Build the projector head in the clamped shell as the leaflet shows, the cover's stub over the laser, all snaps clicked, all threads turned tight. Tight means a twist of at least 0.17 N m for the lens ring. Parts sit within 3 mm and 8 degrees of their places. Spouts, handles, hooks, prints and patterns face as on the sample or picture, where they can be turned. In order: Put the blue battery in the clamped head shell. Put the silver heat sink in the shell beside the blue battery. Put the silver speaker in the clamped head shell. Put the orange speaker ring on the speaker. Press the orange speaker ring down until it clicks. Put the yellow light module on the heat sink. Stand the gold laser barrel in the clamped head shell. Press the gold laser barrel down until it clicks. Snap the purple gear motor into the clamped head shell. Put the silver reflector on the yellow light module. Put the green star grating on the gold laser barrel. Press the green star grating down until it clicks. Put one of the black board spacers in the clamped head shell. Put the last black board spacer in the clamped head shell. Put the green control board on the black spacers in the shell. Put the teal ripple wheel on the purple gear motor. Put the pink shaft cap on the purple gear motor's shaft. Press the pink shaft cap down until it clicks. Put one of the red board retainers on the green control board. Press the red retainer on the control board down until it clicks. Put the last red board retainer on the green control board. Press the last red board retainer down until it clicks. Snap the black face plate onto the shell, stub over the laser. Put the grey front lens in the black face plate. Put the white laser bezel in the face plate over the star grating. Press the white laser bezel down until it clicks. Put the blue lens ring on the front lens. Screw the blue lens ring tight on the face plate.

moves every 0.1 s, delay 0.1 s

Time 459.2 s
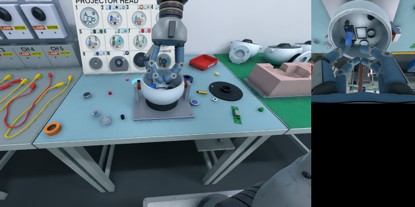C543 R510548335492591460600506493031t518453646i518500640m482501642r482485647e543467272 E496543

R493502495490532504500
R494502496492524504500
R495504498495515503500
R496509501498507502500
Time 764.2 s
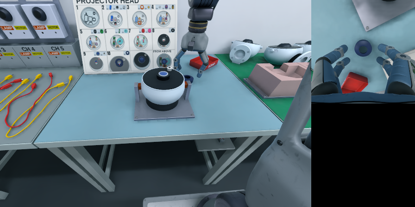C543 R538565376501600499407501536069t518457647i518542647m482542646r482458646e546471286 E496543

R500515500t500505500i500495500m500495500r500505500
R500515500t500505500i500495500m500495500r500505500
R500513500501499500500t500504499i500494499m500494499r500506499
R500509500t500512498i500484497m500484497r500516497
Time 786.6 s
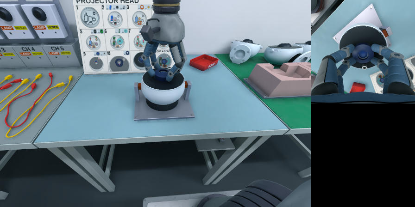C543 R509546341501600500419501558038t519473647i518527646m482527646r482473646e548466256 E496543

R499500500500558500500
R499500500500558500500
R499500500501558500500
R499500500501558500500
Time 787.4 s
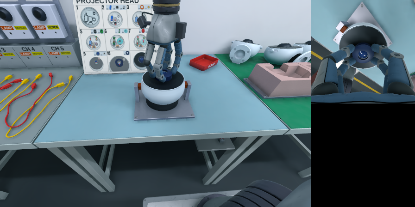C543 R509546341501600499578500563038t519473647i518527646m482527646r482473646e548466256 E496543

R499500501500558500500
R500500501500558500500
R500500500500558500500
R500500500500556500500
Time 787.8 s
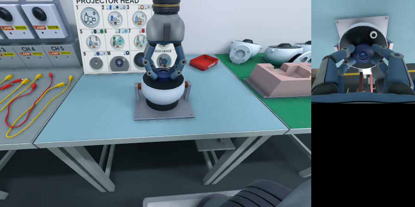C543 R508546341501600499598499481038t519473647i518527647m482527646r482474646e548466256 E496543

R500500500500545500500
R500500500500533500500
R500500500500518500500
Rt500506498i500491497m500493498r500507498
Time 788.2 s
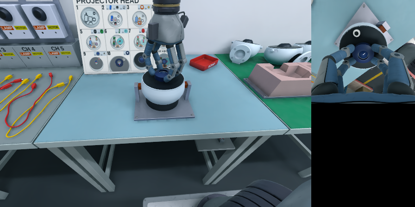C543 R508546341500600500572499430038t519473647i518527647m482527646r482474646e548466256 E496543

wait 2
Rt500503499i500495499m500496499r500504499
Rt500500501i500500501m500500501r500501500
Rt500499500m500501500r500499500
R500499500500497500500i500501500
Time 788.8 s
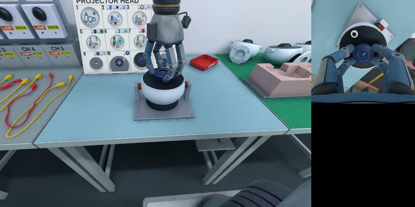C543 R508546341500600500568499427041t519472647i518529647m482528646r482473646e548466256 E496543

R500500500500487500500t500499500m500501500r500499500
R500500500500475500500t500499500i500501500m500501500r500499500
R500500500500461500500t500496500i500504500m500505500r500496500
R500500501500450500500i500505500
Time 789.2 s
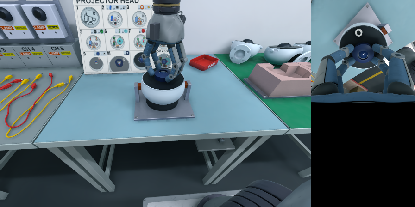C543 R508546341500600499590499456044t519470647i518530647m482530646r482471646e548466256 E496543

R500500501500444500500i500503500
R500500500500443500500m500501500
R500500499500443500500
R500500500500443500500
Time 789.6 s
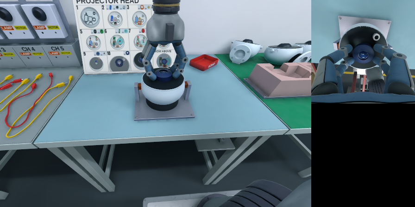C543 R508546341500600499596500528050t519467647i518533647m482533646r482468646e548466256 E496543

R500500500500443500500t499500500
R500500500500443500500r500499500
R500500500500444500500
R500500500500444500500
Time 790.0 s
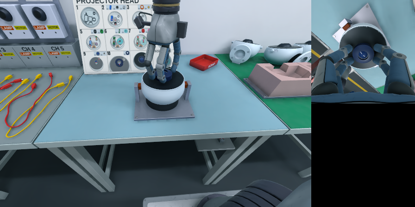C543 R508546341501600500542500591050t518467647i518533647m482533646r482467646e548466256 E496543

R500499500500443500500
R500499500500443500500
R500500500500443500500
R500500500500445500500
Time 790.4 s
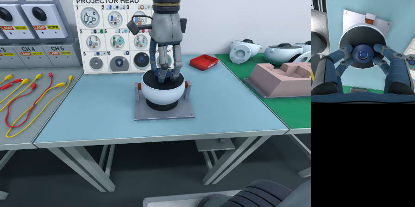C543 R508546341500600500459500591050t518467647i518533647m482533646r482467646e548466256 E496543

R500500500500455500500
R500500500500468500500
R500500500500483500500
R500500500500494500500
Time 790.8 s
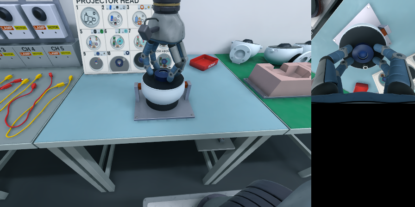C543 R508546341500600500415500553050t518467647i518533647m482533646r482467646e548466256 E496543

hold
hold
Rt500502500i500498500m500499500r500501500
R500500500500501499500t500505500i500495500m500496500r500505500
Ri500495500
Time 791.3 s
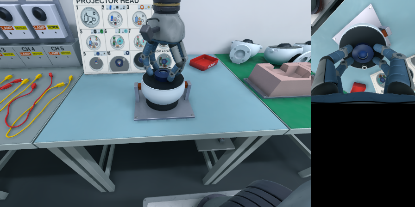C543 R508546341501600500414501551047t518469647i518532647m482532646r482468646e548466256 E496543

R500500500500503500500t500505500i500495500m500495500
R500500500500512500500t501500500i500496500m500496500r500504500
R500500500500522500500t500502499i500497499m500498500r500503500
R500500500500535500500t500506499i500492498m500493499r500507499
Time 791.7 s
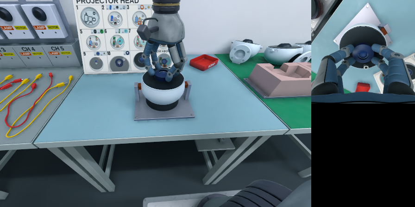C543 R508546341501600500424501565041t519471647i518528647m482529646r482471647e548466256 E496543

R500500500500546500500t500510497i500487496m500488497r500512497
R500500500500550500500i500486496m500487496r500513496
R500500500500551501500
R500500500500552501500m500488497r500512497
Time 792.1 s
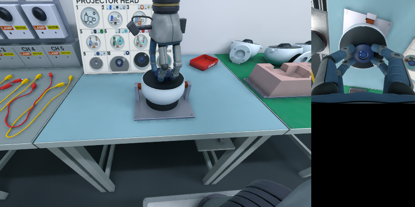C543 R508546341501600499486501599038t519473646i518527646m482527646r482473646e548466256 E496543

R500500500500552500500m500489497
R500500500500551500500
R500500500500549500500
R500500500500541500500
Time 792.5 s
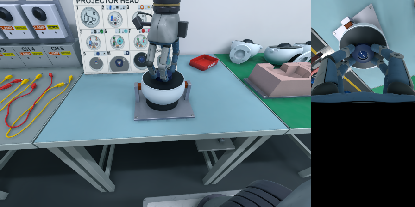C543 R509546341500600499559500581038t519473646i518527646m482527646r482473646e548466256 E496543

R500500500500530500500
R500499500500520500500t500507499i500489498m500491498r500510498
R500499500500513500500t500505499i500491498m500493498r500508498
R500500500500510500500
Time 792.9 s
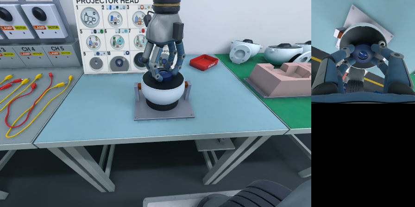C543 R509546341500600499582500557038t519473646i518527646m482527646r482473646e548466256 E496543

R500500500501510500500
R500500500500510500500
R500500500500510500500
R500500500500510500500
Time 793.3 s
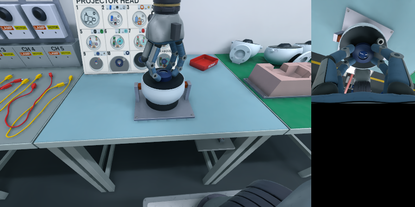C543 R509546341500600499590500543038t519473646i518527646m482527646r482473646e548466256 E496543

R500500500500510500500
R500500500500510500500
R500500500500510500500t500506498i500490497m500491498r500509498
R500500500500511500500t500507498i500488497m500490498r500511497
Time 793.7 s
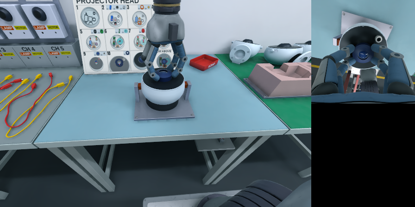C543 R509546341500600500595500531038t519473646i518527646m482527646r482473646e548466256 E496543

R500500500500511500500t500509498i500487496m500488497r500512497
R500499500500510499500
R500499500500510499500
R500500500500511500500
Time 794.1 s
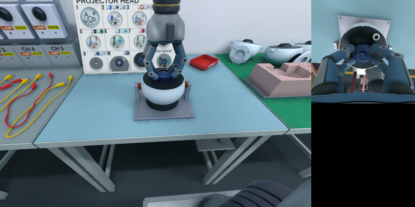C543 R509546341501600499599499516037t519473646i518527646m482527646r482473646e548466256 E496543

R500500500500511500500
R500499500500508500500
R500499500500505500500
R500500500500504500500
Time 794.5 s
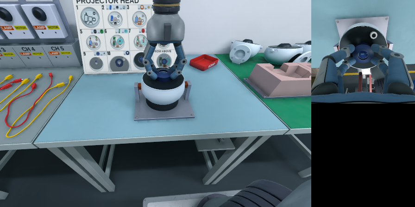C543 R509546341500600499600500503037t519473646i518527646m482527646r482473646e548466256 E496543

R500500500500504500500
R500499500500504500500
R500499500500504500500
R500500500500504500500
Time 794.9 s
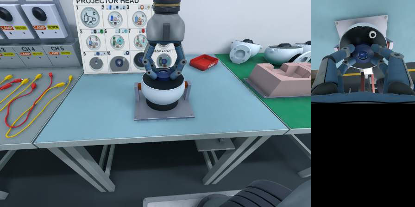C543 R509546341500600499600500498037t519473646i518527646m482527646r482473646e548466256 E496543

R500500500500504500500
R500499500500504500500
R500500500500499500500
hold
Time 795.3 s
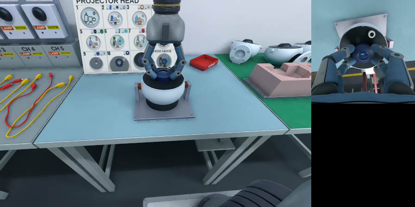C543 R509546341500600500600500496037t519473646i518526646m482527646r482473646e548466256 E496543

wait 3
Rt500505499i500493499m500494499r500507499
Rt500501500i500499500m500499500r500501500
Rt500499500i500501500m500501500r500499500
hold
Rt500499500i500501500m500501500r500499500
Rt500499500r500499500
Rt500496500i500504500m500504500r500496500
R500499500i500505500m500503500r500495500
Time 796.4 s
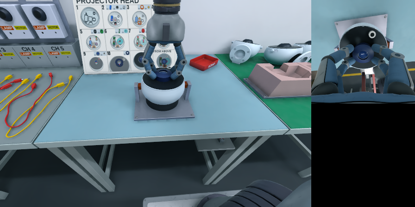C543 R509546341500600499600500497042t519471647i518528646m482529646r482471646e548466256 E496543

R500496500r500495500
R500490500r500498500
R500482500
R500476500
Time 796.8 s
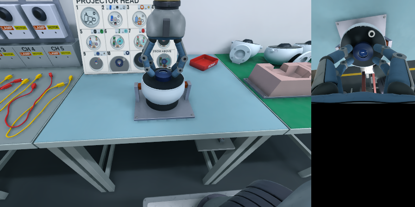C543 R509542341500600500600500496049t519467647i518533646m482532646r482467646e549466256 E496543

R500470500
R500467500m500501500
R500470500
R500477500
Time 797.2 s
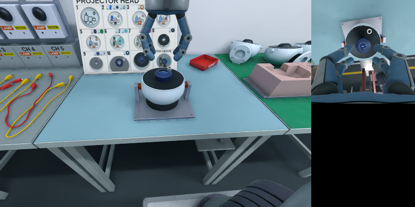C543 R508529341500600500600500496050t519467647i518533646m482533646r482467646e549465255 E496543

R500487500
R500495500
hold
hold
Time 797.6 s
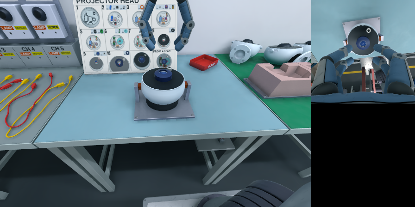C543 R509525341500600500600500496050t519467647i518533646m482533646r482467646e549465255 E496543

hold
hold
hold
hold
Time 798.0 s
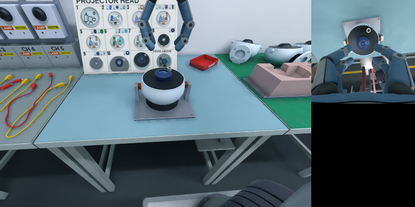C543 R509525341500600499600500496050t519467647i518533646m482533646r482467646e549465255 E496543

hold
hold
hold
hold
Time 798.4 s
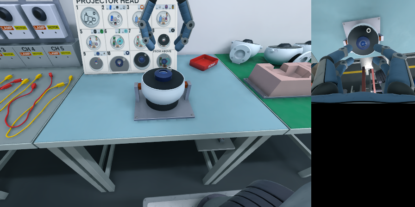C543 R509525341500600499600500496050t519467647i518533646m482533646r482467646e549465255 E496543

done
